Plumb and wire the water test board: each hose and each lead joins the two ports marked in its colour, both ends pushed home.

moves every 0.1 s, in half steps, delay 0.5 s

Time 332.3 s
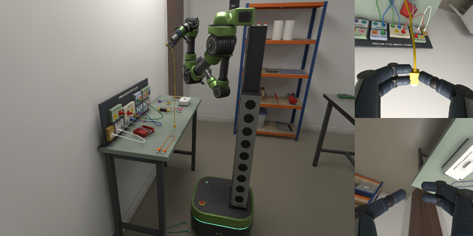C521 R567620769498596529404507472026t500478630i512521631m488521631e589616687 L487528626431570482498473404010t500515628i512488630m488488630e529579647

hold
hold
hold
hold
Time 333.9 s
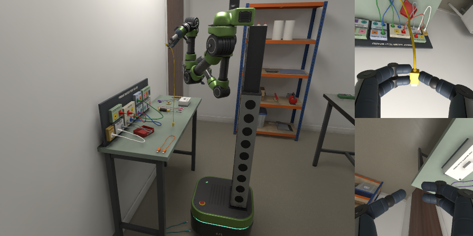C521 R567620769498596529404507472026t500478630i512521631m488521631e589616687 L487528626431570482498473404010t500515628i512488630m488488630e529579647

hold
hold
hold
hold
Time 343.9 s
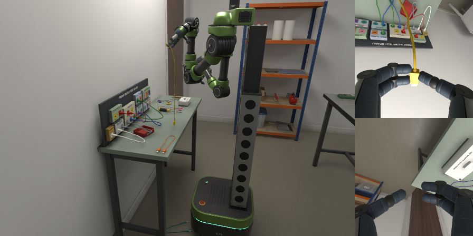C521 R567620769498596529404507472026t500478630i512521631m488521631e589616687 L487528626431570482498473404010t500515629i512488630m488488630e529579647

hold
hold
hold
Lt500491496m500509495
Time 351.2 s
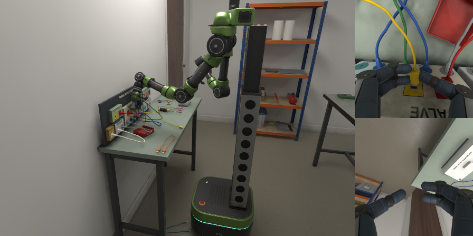C521 R567620769498596529404507472026t500478630i512521631m488521631e589616687 L428639636491599509468506406011t500516629i512488630m488488630e513599606

Lt500490494m500508495
L490498501500500500500i500510494
hold
hold
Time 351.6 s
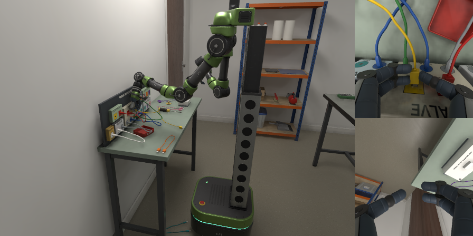C521 R567620769498596529404507472026t500478630i512521631m488521631e589616687 L427639637491599509468506406011t500516629i512488630m488488630e512597607

L486494502t500489494i500512493m500510494
L480492504501500504500t500487492i500513492m500511493
L476492505
L476494505t500486491i500512494m500511494
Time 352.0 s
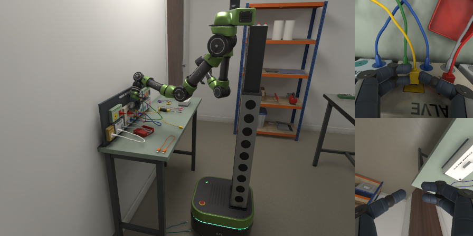C521 R567620769498596529404507472026t500478630i512521631m488521631e589616687 L426639637491599509468506406010t500515628i512488630m488488630e511597607

L480492504
hold
L490494501
L499494498
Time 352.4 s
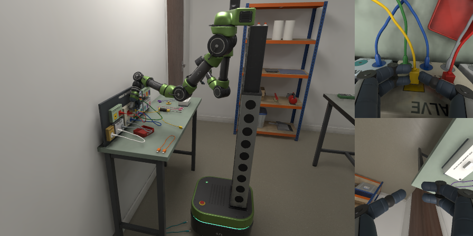C521 R567620769498596529404507472026t500478630i512521631m488521631e589616687 L425638637491599509468506406010t500515628i512488630m488488630e510596608

L503496497
L506496498
L502496499
L496494501
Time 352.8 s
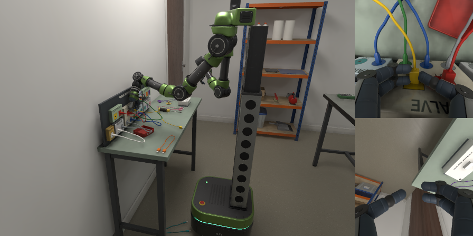C521 R567620769498596529404507472026t500478630i512521631m488521631e589616687 L425639637490599509467506406010t500515628i512488630m488488630e510596608

hold
hold
hold
hold
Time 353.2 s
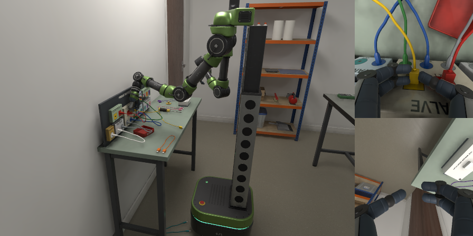C521 R566620769498596529404507472026t500478630i512521631m488521631e589616687 L425639637490599509467506406010t500515628i512488630m488488630e511597607

L498496499t500493496i500506497m500506497
L498498499t500500501i500501500m500501500
L499500498t500502500i500499500m500499500
Lt500503500i500497500m500497500
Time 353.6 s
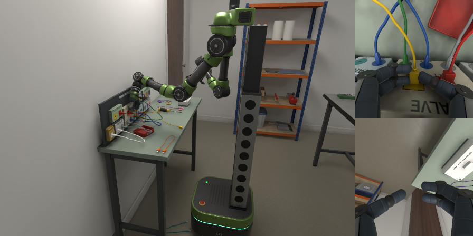C521 R567620769498596529404507472026t500478630i512521631m488521631e589616687 L425639637490599509467506406010t500515628i512488630m488488630e511596607

L500498500t500503499i500496500m500496499
L502492499t500506500i500493500m500492500
L510470499t500504501i500494500m500491500
L523450499501498502500m500492500
L542436500503488511500m500495500
L559434503508478527500m500500501
L573442505515468543500m500502500
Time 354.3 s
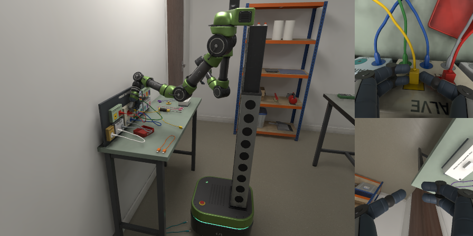C521 R567620769498596529404507472026t500478630i512521631m488521631e589616687 L425639637490599509468505406017t500519628i512484630m488485630e511597607

L581450507527462555500
L579462506539458553500
L572472503550454548500m500501500
L561482502560454534500
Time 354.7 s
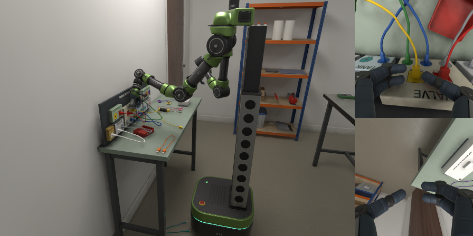C521 R567620769498596529404507472026t500478630i512521631m488521631e589616687 L429630638485598510471505404027t500522629i512479631m488476630e515600607

L553490503566454524500
L542494502571454514500
L538496501573454507500
L534496500573452499500
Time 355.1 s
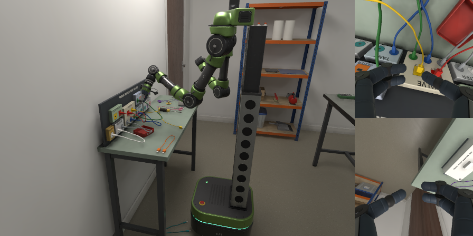C521 R567620769498596529404507472026t500478630i512521631m488521631e589616687 L440623639457589517487513402026t500522629i512479631m488478630e529608602

L530498502572452491500
L525498501570452483500
L525500501568452475500
L523498501566452470500
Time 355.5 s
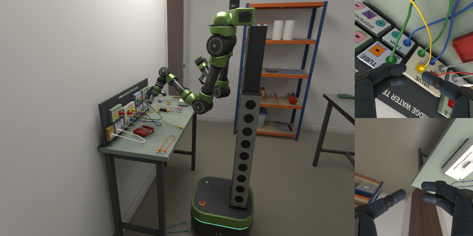C521 R567620769498596529404507472026t500478630i512521631m488521631e589616687 L449620641435568533511552416026t500522629i512479631m488479630e546614591

L521498502564454464500
L521498500561454459500
L521498500558454456500
L521498502554454450500
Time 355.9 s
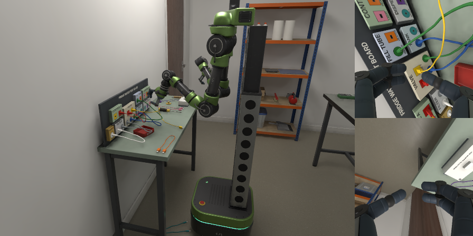C521 R567620769498596529404507472026t500478630i512521631m488521631e589616687 L453619641428557539532578446026t500522629i512479631m488479630e551615586

L521498502550456445500
L521498502547458440500
L523500501543460435500
L526500503538462432500
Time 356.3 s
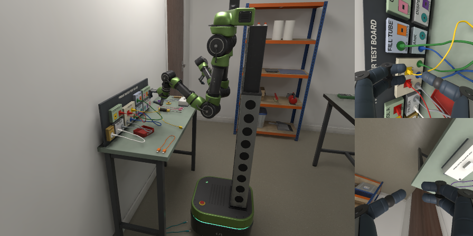C521 R567620769498596529404507472026t500478630i512521631m488521631e589616687 L457619642428556540560580496026t500522629i512479631m488479630e553616584

L528500504531462428500
L535502504524464426500
L542506506515464425500
L553512509503464428500
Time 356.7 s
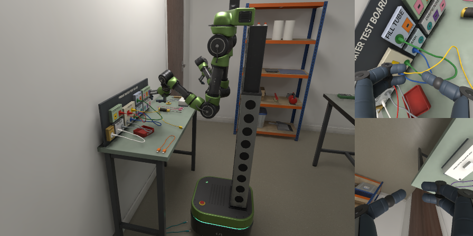C521 R567620769498596529404507472026t500478630i512521631m488521631e589616687 L461619643437567540578552535026t500522629i512479631m488479630e551615584

L564516512489464430500
L574524516473466439500
L578532516462470449500
L571532514464474463500
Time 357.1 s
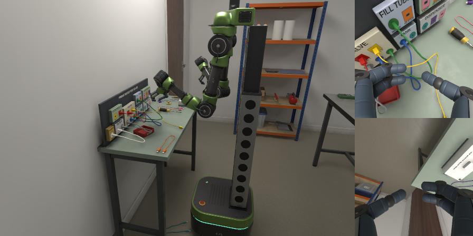C521 R567620769498596529404507472026t500478630i512521631m488521631e589616687 L466620644460582541580509560026t500522629i512479631m488479630e545615585

L557528510472478477500
L537516506484486488500
hold
hold
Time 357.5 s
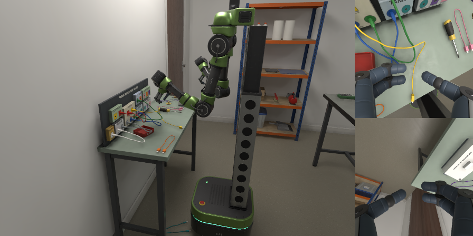C521 R567620769498596529404507472026t500478630i512521631m488521631e589616687 L476623645485594532566485574026t500522629i512479631m488479630e544614586

L501500498
hold
hold
B496502500
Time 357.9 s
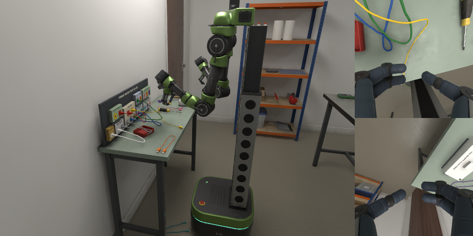C521 R567620769498596529404507472026t500478630i512521631m488521631e589616687 L487628647499599513553489584026t500522629i512479631m488479630e545614588

B486508500
B473517500
B462524500
B458527500
B460525500
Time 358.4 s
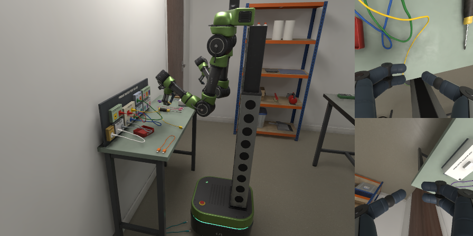C521 R567620769498596529404507472026t500478630i512521631m488521631e589616686 L487629647499599512552490585026t500522629i512479631m488479630e546614588

B468520500
B481511500
hold
hold
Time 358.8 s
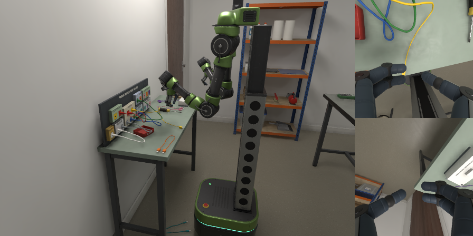C521 R577621758498596529404507472026t500478630i512521631m488521631e602616673 L497629637500599512552490585026t500522629i512479631m488479630e559615575

hold
hold
hold
hold
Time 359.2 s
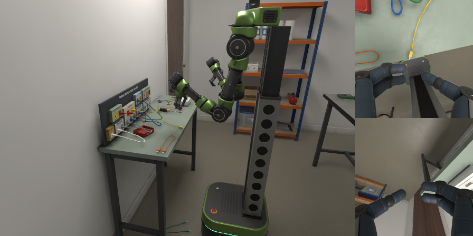C521 R588619746498595530404507472026t500478630i512521631m488521631e609616666 L509628624499599513552489585026t500522629i512479631m488479630e566614567

hold
hold
hold
hold
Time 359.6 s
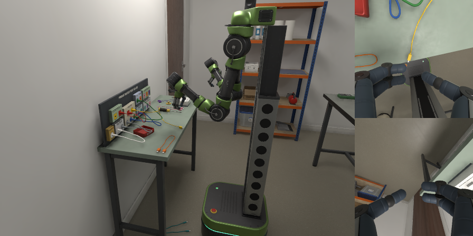C521 R586621749499596529404507472026t500478630i512521631m488521631e608616666 L506629628500599512552490585026t500522629i512479631m488479630e565614568

hold
hold
L503518497498504499500
L502542499493508496500
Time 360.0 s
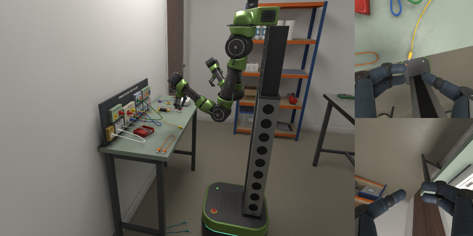C521 R587620748498596529404507472026t500478630i512521631m488521631e609616666 L507629626499599512552490585026t500522629i512479631m488479630e565614567

L500574500486512494500
L501596502481514493500
L502608501476520490500
L504606501476522490500
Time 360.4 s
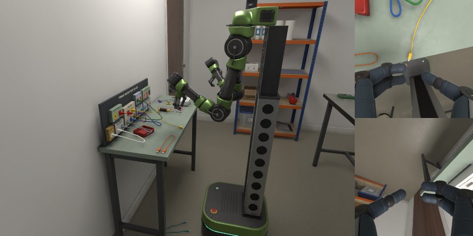C521 R586620748498596529404507472026t500478630i512521631m488521631e609616666 L507629627499599512552490585026t500522629i512479631m488479630e565614567

L504588499481518491500
L501566498
L501540498
L501518498500502500500
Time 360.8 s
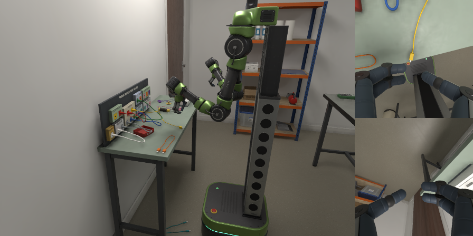C521 R586620748498596529404507472026t500478630i512521631m488521631e609616666 L507642627504600504558495581026t500522629i512479631m488479630e565614569

hold
hold
hold
L498516501500502500500
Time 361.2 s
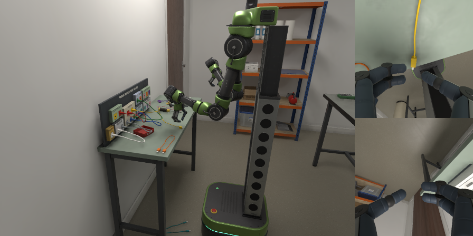C521 R586620748498596529404507472026t500478630i512521631m488521631e609616666 L507656627509599493565500576026t500522629i512479631m488479630e563614571

L494534502
L494548502500502500500
L498548499
L496534495
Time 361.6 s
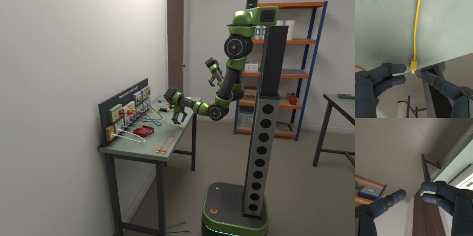C521 R586620748498596529404507472026t500478630i512521631m488521631e609616666 L507658627509599493566500575026t500522629i512479631m488479630e563614571

L495516491
L493500490
L492490488
L490488486
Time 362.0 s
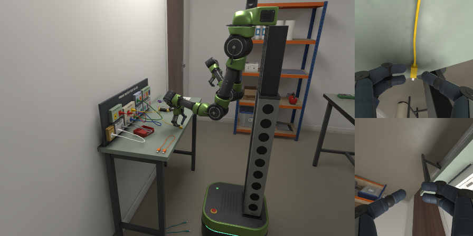C521 R586620748498596529404507472026t500478630i512521631m488521631e609616666 L506665627509599492567500574026t500522629i512479631m488479630e562613571

L490488486
L489492484
L489494484
L489496484
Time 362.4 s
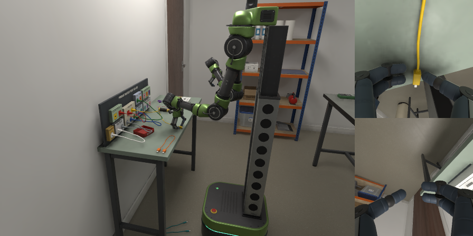C521 R586620748498596529404507472026t500478630i512521631m488521631e609616666 L505667626509599492567500574026t500522629i512479631m488479630e562613571

L489498484
L490500486
L492498488
L495486491
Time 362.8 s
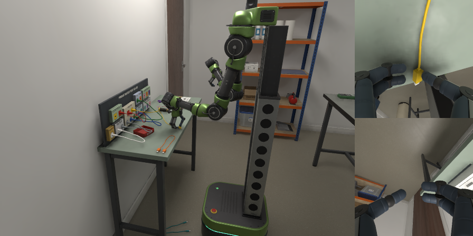C521 R586620748498596529404507472026t500478630i512521631m488521631e609616666 L503665624509599493567500574026t500522629i512479631m488479630e561613571

L501472496
L514462506
L527462513
L527472513
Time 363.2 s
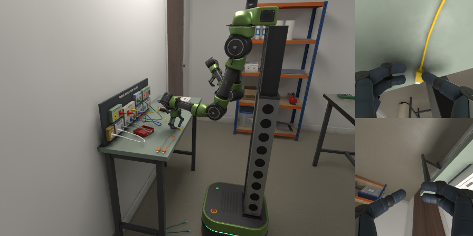C521 R586620748498596529404507472026t500478630i512521631m488521631e609616666 L501665622509599493567500574026t500522629i512479631m488479630e560613570

hold
hold
hold
hold
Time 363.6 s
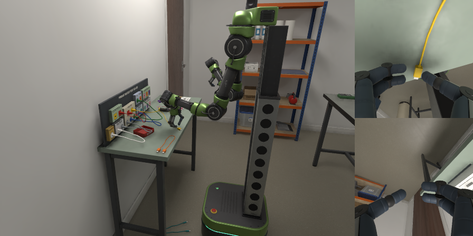C521 R586620748498596529404507472026t500478630i512521631m488521631e609616666 L502660622508599492567500574026t500522629i512479631m488479630e561613570

L502516491500512500500
L500534487500522500500
L500542487500520500500
L500540494
L501532498
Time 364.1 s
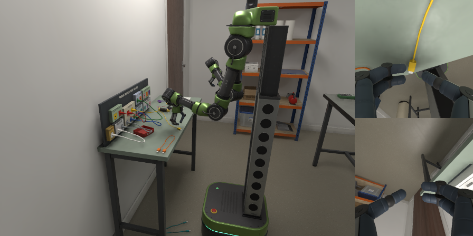C521 R586620748498596529404507472026t500478630i512521631m488521631e609616666 L504658623508599492567500574026t500522629i512479631m488479630e562613570

L504524499
L504518501
L504514501
hold
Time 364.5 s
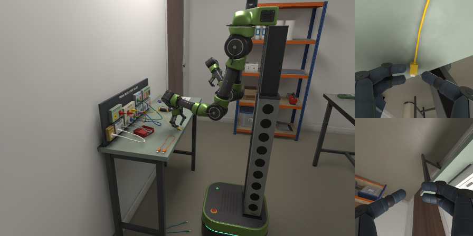C521 R586620748498596529404507472026t500478630i512521631m488521631e609616666 L504663621508599491574500568026t500522629i512479631m488479630e561613570

hold
Lt500501501
Li500500501
L501504498
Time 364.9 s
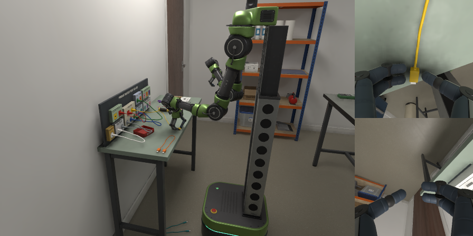C521 R586620748498596529404507472026t500478630i512521631m488521631e609616666 L504667622508599491574500567026t500522629i512479631m488479630e561613570

Lt500501502
Lt500493501i500508501m500508500
Lt500499500i500501500m500502500
Lt500493497i500505498m500505498
Lt500489494i500508496m500508496
Lt500489494i500509497m500509496
Lt500492496m500508497
